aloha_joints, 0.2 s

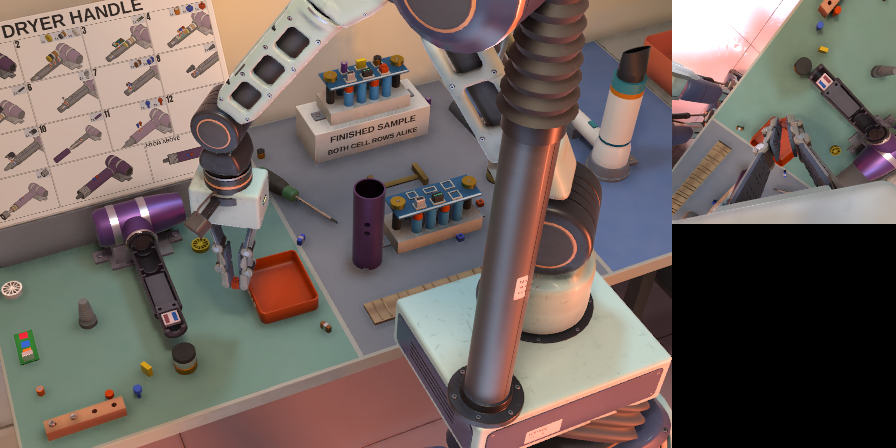R joints -49 25 0 119 0 35 -98, 305 318 129, 1 1 -100, 54 84 2, 12. Torso joints 345. Base. Camera -633 562 1125, 67 -29 -68, -39 -92 0
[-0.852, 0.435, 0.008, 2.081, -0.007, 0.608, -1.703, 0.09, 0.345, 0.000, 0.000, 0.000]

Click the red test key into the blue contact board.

[-0.804, 0.316, -0.018, 2.122, 0.008, 0.698, -1.676, 0.00, 0.345, 0.000, 0.000, 0.000]
